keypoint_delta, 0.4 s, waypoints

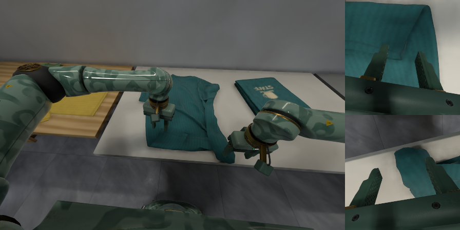R 231 413 147, -1 100 -1, -100 -1 8, 69. L -55 422 270, -5 99 -16, -96 -1 28, 43. Base. Camera 487, 0 78 62, 100 0 0

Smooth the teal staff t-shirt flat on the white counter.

R546503486446510508464478516 L504510505496500504504500501 B500500500
